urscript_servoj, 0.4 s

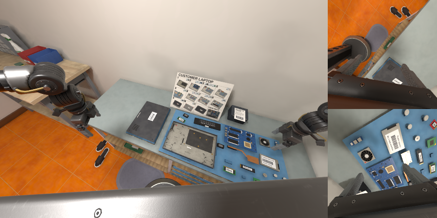R joints 66 85 -90 82 -65 6 36, 349 -666 973, 3 10 -99, -79 61 4, 110. L joints 105 52 -115 121 -74 2 67, 440 338 1091, 0 0 -100, 100 0 0, 110. Torso joints 894. Base. Camera 126 -16 1585, 62 -2 -78, -5 -100 -1
servoj([1.1569, 1.4818, -1.5646, 1.4376, -1.1366, 0.1062, 0.6249]) # right
rq_move(0) # right
servoj([1.8362, 0.9045, -2.0007, 2.1087, -1.2943, 0.0292, 1.1730]) # left
rq_move(0) # left
set_torso([0.894])
set_base([0.000, 0.000, 0.0000])

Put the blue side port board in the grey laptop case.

servoj([1.5572, 1.4140, -2.0097, 1.3895, -1.1213, 0.0973, 0.4847]) # right
servoj([1.8446, 0.9037, -2.0058, 2.1107, -1.2929, 0.0344, 1.1752]) # left
set_torso([0.892])
set_base([0.000, 0.000, 0.0002])
